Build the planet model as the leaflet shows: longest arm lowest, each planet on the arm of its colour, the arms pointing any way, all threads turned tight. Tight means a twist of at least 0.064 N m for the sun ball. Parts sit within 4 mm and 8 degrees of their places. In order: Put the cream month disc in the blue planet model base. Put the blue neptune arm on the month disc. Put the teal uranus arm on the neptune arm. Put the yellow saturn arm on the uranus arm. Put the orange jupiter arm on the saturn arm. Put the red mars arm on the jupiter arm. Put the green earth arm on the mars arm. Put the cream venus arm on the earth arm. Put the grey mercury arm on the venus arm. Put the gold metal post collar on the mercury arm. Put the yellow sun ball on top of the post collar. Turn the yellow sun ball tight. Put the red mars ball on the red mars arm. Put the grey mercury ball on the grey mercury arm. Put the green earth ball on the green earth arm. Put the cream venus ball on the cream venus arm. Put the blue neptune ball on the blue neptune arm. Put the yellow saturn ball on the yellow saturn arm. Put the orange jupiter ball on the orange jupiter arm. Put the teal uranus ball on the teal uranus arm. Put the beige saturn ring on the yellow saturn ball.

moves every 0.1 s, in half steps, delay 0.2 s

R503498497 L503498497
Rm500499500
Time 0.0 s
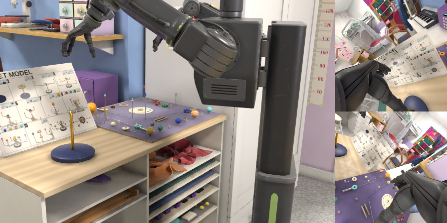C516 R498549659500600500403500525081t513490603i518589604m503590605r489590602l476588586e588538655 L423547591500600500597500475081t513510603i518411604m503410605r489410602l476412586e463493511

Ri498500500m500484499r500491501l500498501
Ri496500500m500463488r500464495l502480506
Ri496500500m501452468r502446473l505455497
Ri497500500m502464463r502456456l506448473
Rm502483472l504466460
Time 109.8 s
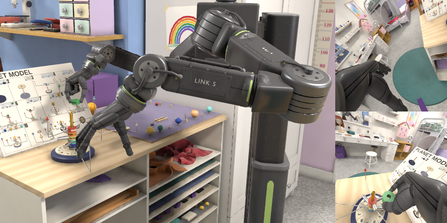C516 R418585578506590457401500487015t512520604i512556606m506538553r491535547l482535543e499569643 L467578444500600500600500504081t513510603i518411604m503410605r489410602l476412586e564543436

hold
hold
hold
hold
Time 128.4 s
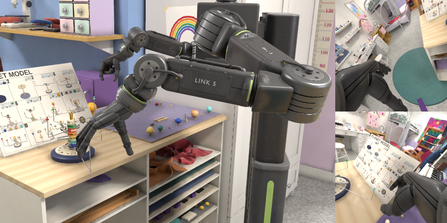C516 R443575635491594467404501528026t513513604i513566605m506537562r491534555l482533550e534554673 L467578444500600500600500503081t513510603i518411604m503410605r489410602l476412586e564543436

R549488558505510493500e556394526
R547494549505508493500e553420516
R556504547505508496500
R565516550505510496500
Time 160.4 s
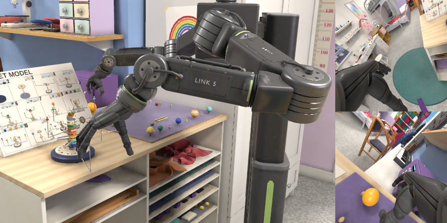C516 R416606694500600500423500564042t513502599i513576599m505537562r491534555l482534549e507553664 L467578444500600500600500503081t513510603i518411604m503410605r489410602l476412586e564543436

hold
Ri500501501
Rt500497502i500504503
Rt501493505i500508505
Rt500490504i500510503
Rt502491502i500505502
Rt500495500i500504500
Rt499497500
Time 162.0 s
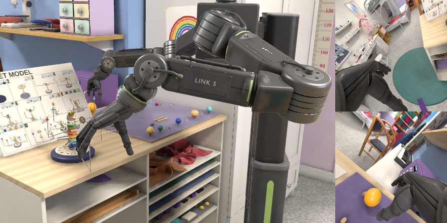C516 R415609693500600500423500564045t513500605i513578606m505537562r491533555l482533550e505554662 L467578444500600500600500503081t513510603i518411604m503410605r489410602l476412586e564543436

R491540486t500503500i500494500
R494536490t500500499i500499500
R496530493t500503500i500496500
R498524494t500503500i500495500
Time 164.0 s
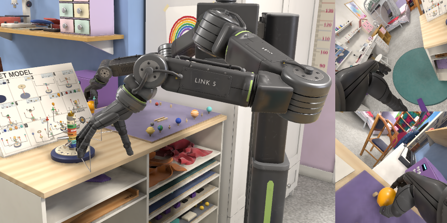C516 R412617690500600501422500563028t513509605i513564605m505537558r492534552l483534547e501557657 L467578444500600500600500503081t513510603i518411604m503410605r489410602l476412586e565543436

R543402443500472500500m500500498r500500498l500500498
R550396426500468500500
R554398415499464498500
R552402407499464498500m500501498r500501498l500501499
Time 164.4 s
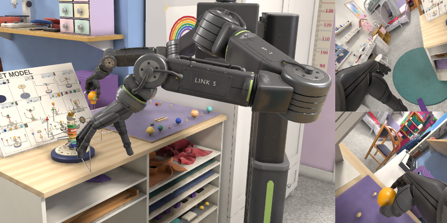C516 R416603683500600501415499553028t513509605i512564605m505537555r492534550l482534545e510553665 L467578444500600500600500503081t513510603i518411604m503410605r489410602l476412586e565543436

R547410398499462498500
R539418388499460498500
R529428379497458500500
R515438372497456500500
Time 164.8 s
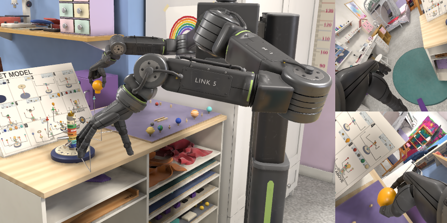C516 R424588668499600502406499535029t513509605i512564605m505538553r492534548l482535543e520547673 L467578444500600500600500503081t513510603i518411604m503410605r489410602l476412586e564543436

R502450365497456500500
R489462363497456500500t500516498r500501500e449508477
R481472359499458498500e439512468
R477478360499458498500e431504464
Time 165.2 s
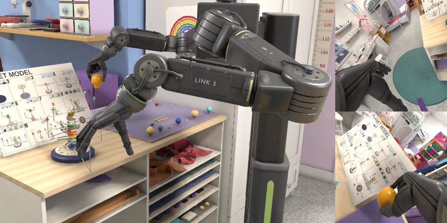C516 R426579647499600501401499512029t513509605i512564605m505538553r492534547l482535543e519545673 L467578444500600500600500503081t513510603i518411604m503410605r489410602l476412586e564543436

R475480359497460500500e428498461
R477482360498460501500e427498457
R478484359498458501500e426488455
R479486361498458501500e425490448
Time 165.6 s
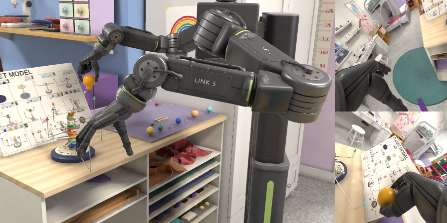C516 R421575622500600500401500486029t513509605i512564605m505538553r492535548l482535543e506546666 L467578444500600500600500503081t513510603i518411604m503410605r489410602l476412586e564543436

R482488361498456501500e427494441
R485492361498456501500e431504433
R489498363500454500500e435506429
R493508367500454500500e439506428
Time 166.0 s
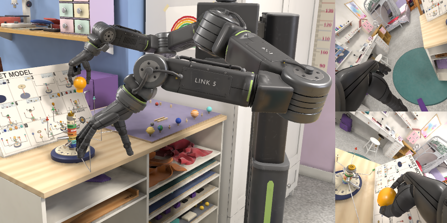C516 R417573602499600500406500466029t513509605i512564605m505538553r492535548l482535543e497545660 L467578444500600500600500504081t513510603i518411604m503410605r489410602l476412586e564543436

R496516380500458500500
R500526398500464500500
R503528419498472501500
R503526445498482501500
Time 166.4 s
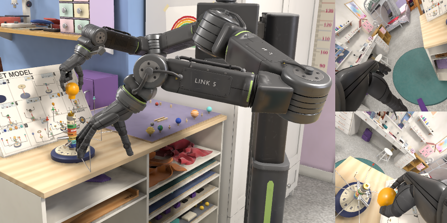C516 R416575581500600501417500444029t513509605i512564605m505538553r492535548l482535543e486546648 L467578444500600500600500504081t513510603i518411604m503410605r489410602l476412586e565543436

R504518468498490501500
hold
hold
R503500500
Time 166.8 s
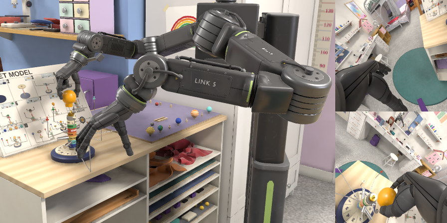C516 R416579571500600500424500435029t513509605i512564605m505538553r492535548l482535543e483548642 L467578444500600500600500503081t513510603i518411604m503410605r489410602l476412586e565543436

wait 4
R503498503
hold
hold
R507500496
R512502490t499516497r500501499
R516502484
R514502483
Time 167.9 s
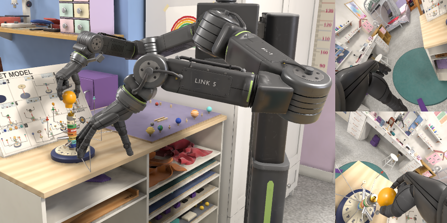C516 R416580571500600500424500435029t513509605i512564605m505538553r492535548l482535543e483549641 L467578444500600500600500503081t513510603i518411604m503410605r489410602l476412586e565543436

R511502488
R508504494
hold
R503504500
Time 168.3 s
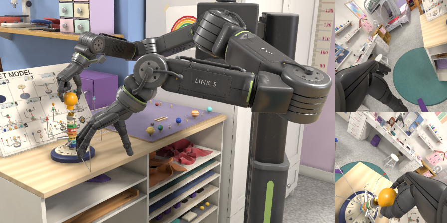C516 R418580568500600500424500435029t511509604i512564605m505538553r492536547l482535543e483549640 L467578444500600500600500503081t513510603i518411604m503410605r489410602l476412586e565543436

R503508500
R503512503
R503510503t501516498
hold
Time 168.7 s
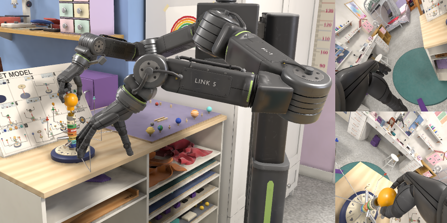C516 R418581568500600500424500435029t511509604i512564605m505538553r492536547l482535543e483550640 L467578444500600500600500503081t513510603i518411604m503410605r489410602l476412586e565543436

hold
hold
Rt501509500i501491499
Rt500499500i500501500m500500501r500500501l500500501
Rt499495500i500505500m500500502r500499502l500500502
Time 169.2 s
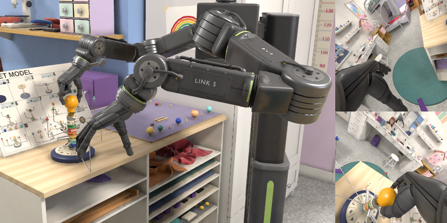C516 R418583568500600500424500435029t512509604i512564605m505538553r492536547l482535543e483551640 L467578444500600500600500503081t513510603i518411604m503410605r489410602l476412586e565543436

Rt495497500i505504500m500500503l500499502
Rt488499500i512499500r500499502
Rt483504500i517495500m500500502l501499501
Rt484507499i515493500r500500502l501500501
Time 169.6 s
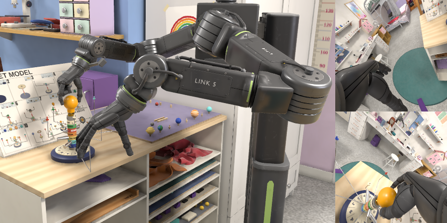C516 R418583568500600500424500435034t511506604i513568605m505538555r492535549l482535545e483551640 L467578444500600500600500503081t513510603i518411604m503410605r489410602l476412586e565543436

Rt492509499i508492499m500500501
Rt501511501i500490499m500500501l500500501
Rt506513501i494488498m500500501l500500501
Rt509509501
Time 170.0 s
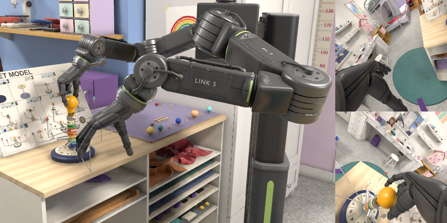C516 R418583568500600500424500435026t492511604i531561605m505538557r492535551l482534546e483551640 L467578444500600500600500503081t513510603i518411604m503410605r489410602l476412586e565543436

Ri493491499m500500501
Rt509505500i493492498r500500501
Rt509505500i492492498
Rt510506500i491492498l500500501
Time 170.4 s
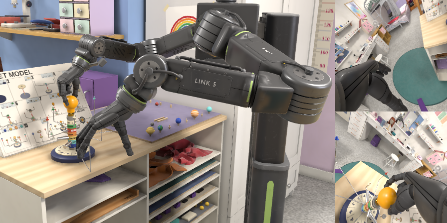C516 R418583568500600500424500435019t496517604i530558605m505538558r492535551l482534547e483551640 L467578444500600500600500503081t513510603i518411604m503410605r489410602l476412586e565543436

Rt511506500i491492498
Rt511507499i491492498
Rt511508499i492491498
Rt510509499i494490498
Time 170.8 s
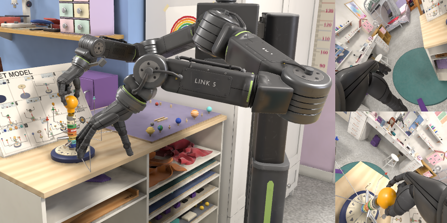C516 R418582568500600500424500435025t502512605i523562606m505538558r492535552l482534548e483551640 L467578444500600500600500503081t513510603i518411604m503410605r489410602l476412586e565543436

Rt504499499i495500499
Rt501496499i498502499
Rt499494500i499504500
Rt497496500i502503500
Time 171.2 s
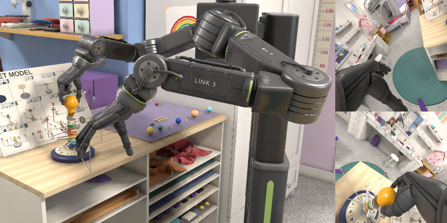C516 R418583568500600500424500435028t512510605i513564605m505538558r492535552l482534548e483551640 L467578444500600500600500503081t513510603i518411604m503410605r489410602l476412586e565543436

Rt491498500i508501500
Rt485504500i515497500m500500501
Rt483507499i517493500
Rt488509499i512492500
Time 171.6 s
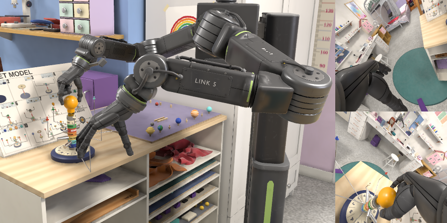C516 R418583568500600500424500435035t508505604i515568605m505538558r492535552l482534548e483551640 L467578444500600500600500503081t513510603i518411604m503410605r489410602l476412586e565543436

Rt497510500i503491499
Rt504512501i496489499
Rt507512501i493488498
Rt508506501i494491498
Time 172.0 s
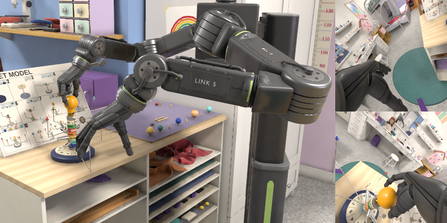C516 R418583568500600500424500435023t492514604i531560605m505538559r492535552l482534548e483551640 L467578444500600500600500503081t513510603i518411604m503410605r489410602l476412586e565543436

Rt509505501i494492498
R503500503t510505500i493493498
Rt511505500i492493498
Rt511505500i491493498
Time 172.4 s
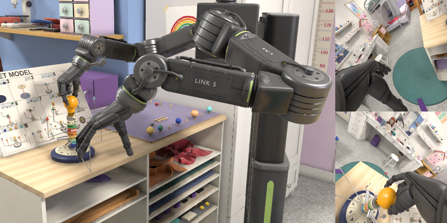C516 R418582568500600500424500435019t496517604i529558605m505538559r492535552l482534548e483551640 L467578444500600500600500504081t513510603i518411604m503410605r489410602l476412586e565543436

Rt512506499i491492498
Rt511507499i491491498
Rt511508499i493490498
Ri495490498
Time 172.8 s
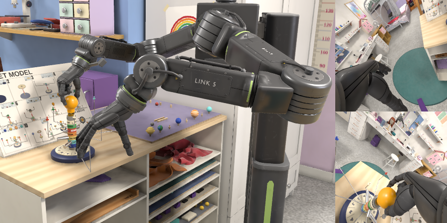C516 R418583568500600500424500435025t503512605i521562605m505538559r492535552l482534548e483551640 L467578444500600500600500503081t513510603i518411604m503410605r489410602l476412586e565543436

Rt503498500i497501500
Rt501495500i499504500
Rt499494500i501504500
Rt494496500i506502500
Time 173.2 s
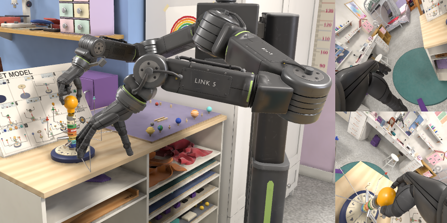C516 R418583568500600500424500435028t512510605i513564605m505538559r492535552l482534548e483551640 L467578444500600500600500503081t513510603i518411604m503410605r489410602l476412586e565543436

Rt487501500i513499500
Rt482506499i516494500
Rt485508499i514493500
Rt493509499i506492499
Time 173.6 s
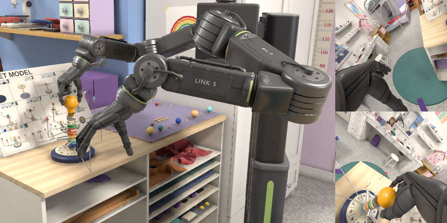C516 R418583568500600500424500435035t506505605i519567605m505538559r492535552l482534548e483551640 L467578444500600500600500503081t513510603i518411604m503410605r489410602l476412586e565543436

Rt502511501i499490499
Rt507513501i494488498
Rt509508501
Rt508506501i493491499
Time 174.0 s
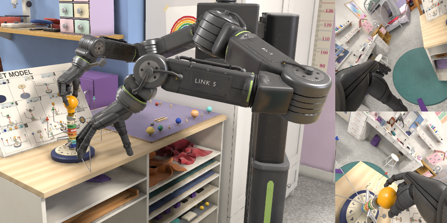C516 R418583568500600500424500435021t493515604i531559605m505538559r492535552l482534548e483551640 L467578444500600500600500503081t513510603i518411604m503410605r489410602l476412586e565543436

Rt509505500i493492498
Rt510505500i492493498
Rt511505500i491493498
Rt512506500i491492498
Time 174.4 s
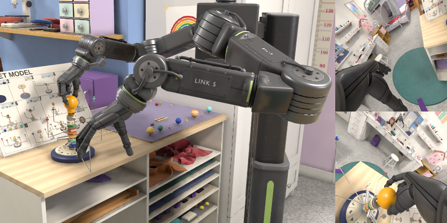C516 R418583568500600500424500435020t496516604i529559605m505538559r492535552l482534548e483551640 L467578444500600500600500503081t513510603i518411604m503410605r489410602l476412586e565543436

Rt512507499i491492498
Rt511509499i492491498
Rt510510499i494490498
Rt504499500i496500500
